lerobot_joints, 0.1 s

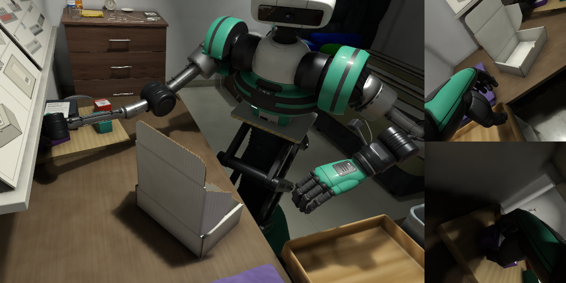R joints 59 18 0 46 -48 -95 69, 573 -554 804, -27 -34 -90, 1 -93 36, 35, tips 15 21 124, 21 71 125, 4 71 126, -13 72 121, -27 68 110. L joints -19 63 38 135 92 -66 -14, 395 261 920, 5 -17 -98, -74 65 -16, 57, tips 15 -11 124, 22 -84 126, 4 -83 126, -12 -83 121, -28 -85 109. Torso joints 193. Base. Camera 976 294 1402, -73 -40 -56, -54 83 11
{"right_j1.pos": 59.1, "right_j2.pos": 18.2, "right_j3.pos": -0.3, "right_j4.pos": 46.0, "right_j5.pos": -47.8, "right_j6.pos": -94.5, "right_j7.pos": 68.9, "right_grip.pos": 37, "right_thumb_x.pos": 15.3, "right_thumb_y.pos": 20.7, "right_thumb_z.pos": 124.3, "right_index_x.pos": 20.5, "right_index_y.pos": 71.3, "right_index_z.pos": 125.4, "right_middle_x.pos": 4.1, "right_middle_y.pos": 71.1, "right_middle_z.pos": 125.6, "right_ring_x.pos": -12.9, "right_ring_y.pos": 72.1, "right_ring_z.pos": 121.4, "right_little_x.pos": -27.2, "right_little_y.pos": 68.5, "right_little_z.pos": 109.7, "left_j1.pos": -19.2, "left_j2.pos": 62.7, "left_j3.pos": 37.7, "left_j4.pos": 134.6, "left_j5.pos": 91.9, "left_j6.pos": -65.7, "left_j7.pos": -13.8, "left_grip.pos": 60, "left_thumb_x.pos": 15.3, "left_thumb_y.pos": -10.8, "left_thumb_z.pos": 124.3, "left_index_x.pos": 21.6, "left_index_y.pos": -83.6, "left_index_z.pos": 125.8, "left_middle_x.pos": 3.8, "left_middle_y.pos": -82.7, "left_middle_z.pos": 125.5, "left_ring_x.pos": -12.4, "left_ring_y.pos": -83.1, "left_ring_z.pos": 121.4, "left_little_x.pos": -27.5, "left_little_y.pos": -85.2, "left_little_z.pos": 109.0, "t1.pos": 192.9, "forward.pos": 0.0, "left.pos": 0.0, "turn_left.pos": 0.0}

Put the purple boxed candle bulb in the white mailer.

{"right_j1.pos": 58.2, "right_j2.pos": 17.6, "right_j3.pos": -0.6, "right_j4.pos": 50.6, "right_j5.pos": -48.0, "right_j6.pos": -97.2, "right_j7.pos": 66.5, "right_grip.pos": 22, "right_thumb_x.pos": 15.9, "right_thumb_y.pos": 32.7, "right_thumb_z.pos": 122.4, "right_index_x.pos": 20.3, "right_index_y.pos": 65.0, "right_index_z.pos": 124.3, "right_middle_x.pos": 4.2, "right_middle_y.pos": 67.0, "right_middle_z.pos": 124.6, "right_ring_x.pos": -12.7, "right_ring_y.pos": 70.1, "right_ring_z.pos": 120.9, "right_little_x.pos": -27.2, "right_little_y.pos": 68.3, "right_little_z.pos": 109.7, "left_j1.pos": -19.3, "left_j2.pos": 62.6, "left_j3.pos": 37.7, "left_j4.pos": 134.6, "left_j5.pos": 92.0, "left_j6.pos": -65.8, "left_j7.pos": -13.9, "left_grip.pos": 59, "left_thumb_x.pos": 15.2, "left_thumb_y.pos": -10.8, "left_thumb_z.pos": 124.2, "left_index_x.pos": 21.6, "left_index_y.pos": -83.9, "left_index_z.pos": 125.8, "left_middle_x.pos": 3.5, "left_middle_y.pos": -83.3, "left_middle_z.pos": 125.0, "left_ring_x.pos": -12.4, "left_ring_y.pos": -83.2, "left_ring_z.pos": 121.4, "left_little_x.pos": -28.4, "left_little_y.pos": -85.2, "left_little_z.pos": 109.0, "t1.pos": 192.9, "forward.pos": 0.0, "left.pos": 0.0, "turn_left.pos": 0.0}
